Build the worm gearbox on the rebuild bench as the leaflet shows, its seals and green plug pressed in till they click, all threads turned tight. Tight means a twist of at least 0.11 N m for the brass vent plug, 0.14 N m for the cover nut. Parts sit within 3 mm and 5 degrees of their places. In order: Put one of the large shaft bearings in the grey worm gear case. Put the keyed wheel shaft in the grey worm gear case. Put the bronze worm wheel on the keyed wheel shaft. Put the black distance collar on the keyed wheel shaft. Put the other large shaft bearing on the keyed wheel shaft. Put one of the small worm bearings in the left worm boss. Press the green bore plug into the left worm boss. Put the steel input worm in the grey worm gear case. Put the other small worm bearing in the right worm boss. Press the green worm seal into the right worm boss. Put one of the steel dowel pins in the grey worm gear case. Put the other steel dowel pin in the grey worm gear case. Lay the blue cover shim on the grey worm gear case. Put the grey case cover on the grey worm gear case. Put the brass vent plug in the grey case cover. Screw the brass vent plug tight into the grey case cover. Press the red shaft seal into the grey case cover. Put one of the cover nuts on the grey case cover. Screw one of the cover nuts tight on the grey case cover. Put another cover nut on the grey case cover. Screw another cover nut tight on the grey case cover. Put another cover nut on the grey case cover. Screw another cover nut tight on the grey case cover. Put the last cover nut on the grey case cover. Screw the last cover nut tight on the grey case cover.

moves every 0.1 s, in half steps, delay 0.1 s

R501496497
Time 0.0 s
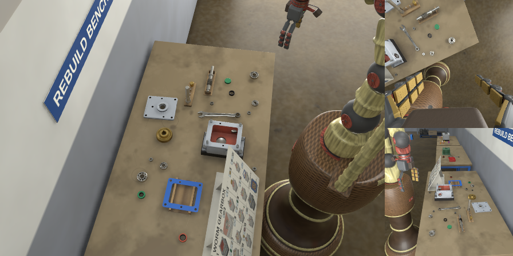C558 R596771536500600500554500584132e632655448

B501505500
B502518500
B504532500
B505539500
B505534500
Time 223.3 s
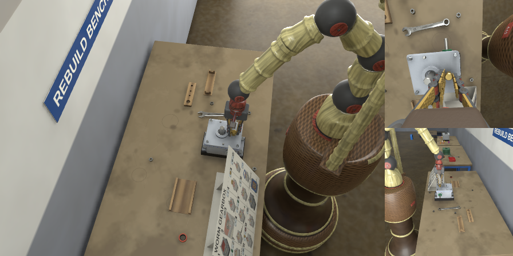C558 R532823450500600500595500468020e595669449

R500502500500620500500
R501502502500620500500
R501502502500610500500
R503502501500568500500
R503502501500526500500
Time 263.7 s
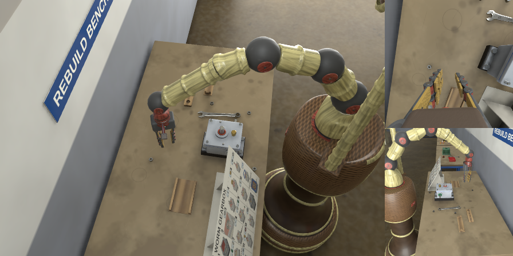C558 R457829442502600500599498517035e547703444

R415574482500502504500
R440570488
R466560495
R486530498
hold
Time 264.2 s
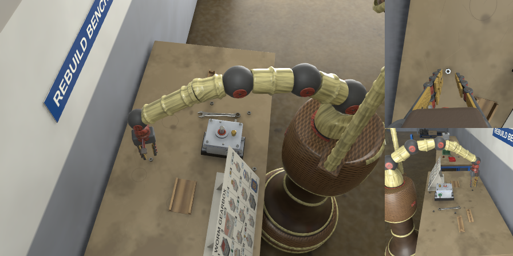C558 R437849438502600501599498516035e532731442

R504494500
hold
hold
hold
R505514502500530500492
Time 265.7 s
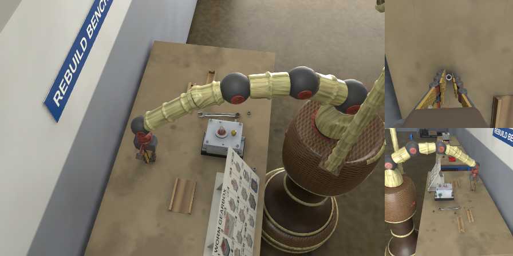C558 R438860438500600500598500481017e530738442

hold
hold
R507468501500482500500
R513436500500462500500
R531404500498434501500
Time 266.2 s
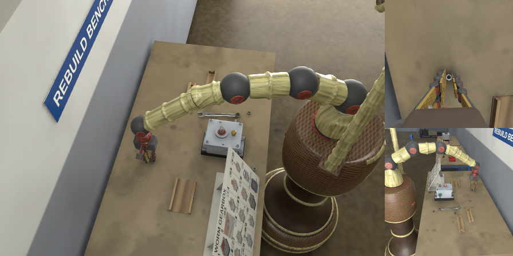C558 R438859438500600500599500486016e531737442

R555400499500408500500
R570410501500396500500
R576426500501394497500
R576440500501394497500
R576446500501394497500
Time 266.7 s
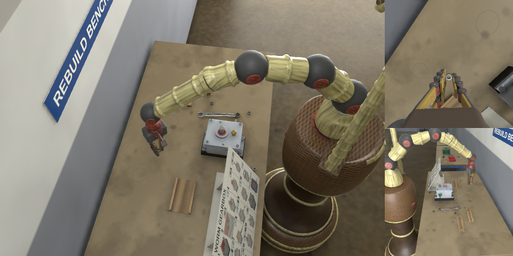C558 R451836438499600500578501563016e543710443

R580452500501392497500
R580454500502392499500
R580458500502394499500
R580460500501394497500
R580464500501394497500
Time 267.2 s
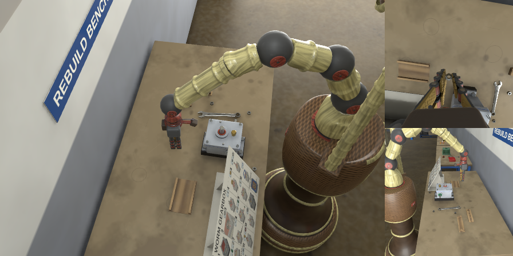C558 R472824437499600500489500599016e558691443

R580466500501394497500
R580468498501394497500
R580468500501392497500
R582470499500392500500
R584472498500394500500
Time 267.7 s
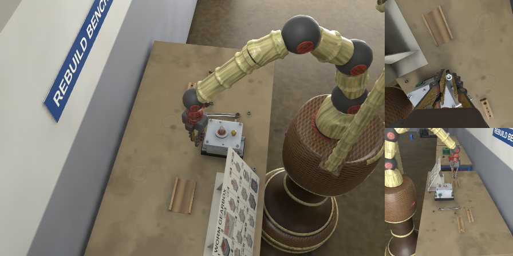C558 R493816437500600500410500544016e575678443

R589474500501394497500
R589478500501394497500
R594482500499394498500
R598492500500396500500
R596510499502398499500
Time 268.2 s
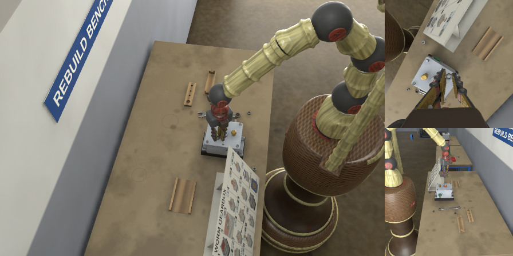C558 R517810436500600500414500448016e594668444

R589530498502402499500
R560548499501418497500
R532552502499440498500
R513534503499466498500
hold
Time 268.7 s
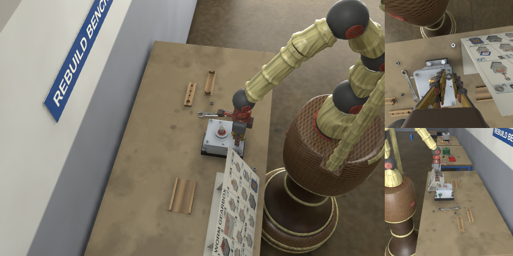C558 R535819436500600500478500402016e600667443

hold
hold
hold
hold
R500498500
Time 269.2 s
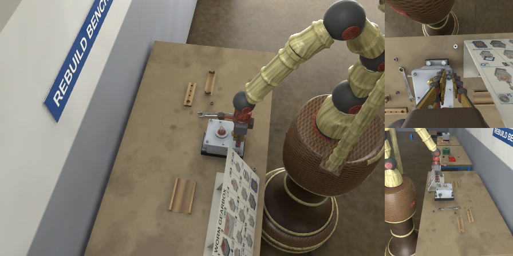C558 R536820436500600500483500401016e600667443

R500498500
hold
hold
R504510500
R504520500500508500500
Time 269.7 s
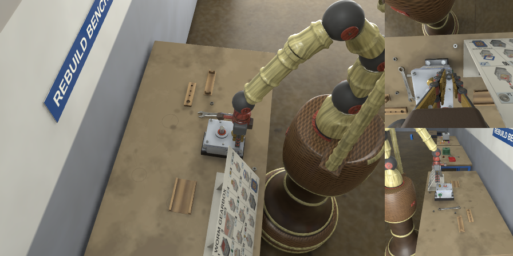C558 R535821436500600500483500401016e599667443

R503518501500550500500
R504508503500594500500
R506502504501614502500
R506502504501618502500
R506504499500620500500
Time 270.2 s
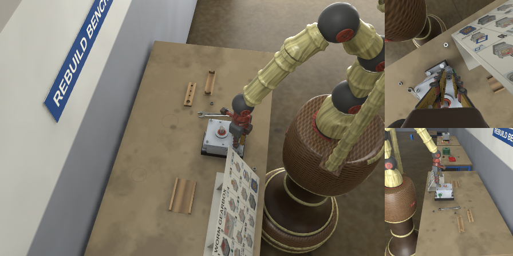C558 R535824436500600500431500427016e597669443

R504502498500620500500
R503504501500618500500
R503504501498618501500
R503504501498620501500
R503504501500620500500
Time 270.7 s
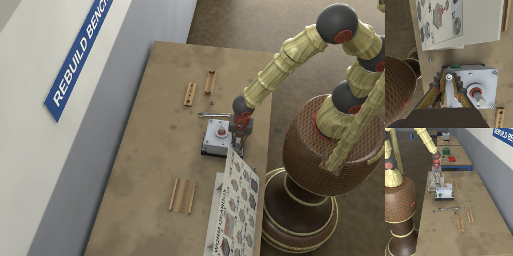C558 R536826436500600500405500530016e595670443

R501504502500618500500
R501504502498618501500
R503504501498620501500
R503504501500620500500
R503504501500618500500
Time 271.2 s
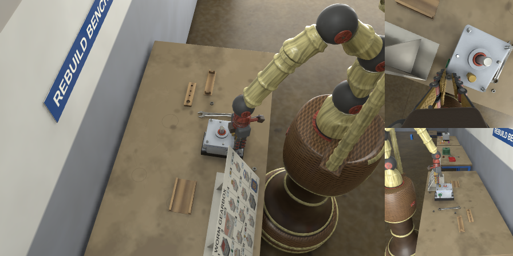C558 R536826436500600500486500599016e595670443

R503502501498618501500
R503502501498620501500
R503502501500620500500
R502502499500620500500
R502502499500620500500
